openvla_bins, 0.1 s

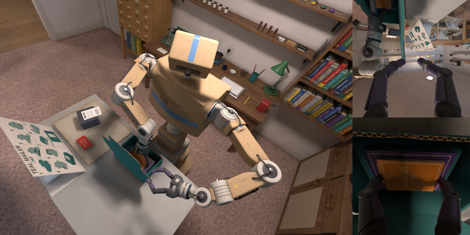R -229 258 1012, -28 69 67, 78 57 -27, 120, tips 0 -70 146, 0 66 147. L -108 259 710, -89 -20 41, -42 69 -59, 26, tips 0 22 146, 0 -21 147. Base. Camera 1932, 15 -59 -79

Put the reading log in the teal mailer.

128 128 129 128 128 128 254 128 126 128 128 130 128 128 128 128 128 128 128 53 128 128 128 128 128 128 128 128 128
